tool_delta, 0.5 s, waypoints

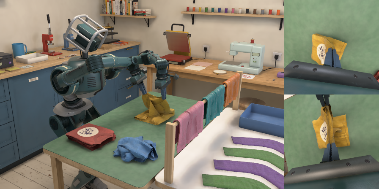R 16 592 1725, 39 92 -9, -51 13 -85, 3. L 133 595 1646, 11 99 9, -52 13 -84, 2. Base. Camera 1534, 0 33 94, 100 0 0

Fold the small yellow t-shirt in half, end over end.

R491518517510502502497 L497518519510505500498 B500500500
